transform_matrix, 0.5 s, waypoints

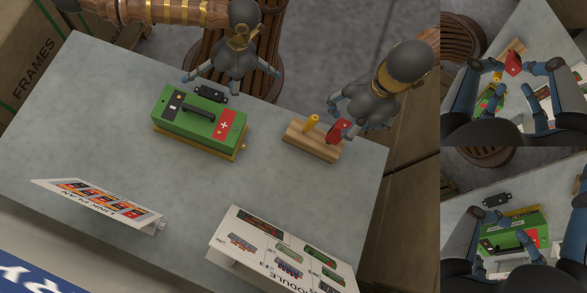R 457 142 1007, 5 -5 -100, 88 47 2, 19, tips 0 -19 162, 146 0 158, 0 19 163, -143 0 160. L 488 506 1091, 0 0 -100, 8 100 0, 57, tips 0 38 178, 38 0 178, 0 -38 178, -38 0 178. Base. Camera 941 303 1897, -29 -12 -95, -38 92 0
right matrix: -0.465 0.884 0.049 0.457 0.883 0.467 -0.048 0.142 -0.065 0.021 -0.998 1.007; gripper: 0.019; thumb: 0.000 -0.019 0.162; index: 0.146 0.000 0.158; middle: 0.000 0.019 0.163; ring: -0.143 0.000 0.160
left matrix: -0.997 0.076 0.000 0.488 0.076 0.997 -0.001 0.506 0.000 -0.001 -1.000 1.091; gripper: 0.057; thumb: 0.000 0.038 0.178; index: 0.038 0.000 0.178; middle: 0.000 -0.038 0.178; ring: -0.038 0.000 0.178
base: 0.000 0.000 0.000

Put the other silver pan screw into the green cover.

right matrix: -0.438 0.899 0.033 0.444 0.896 0.439 -0.063 0.087 -0.071 0.002 -0.997 0.917; thumb: 0.000 -0.018 0.162; ring: -0.147 0.000 0.157
left matrix: -0.997 0.076 0.000 0.488 0.076 0.997 0.000 0.506 0.000 0.000 -1.000 1.091; index: 0.039 0.000 0.178
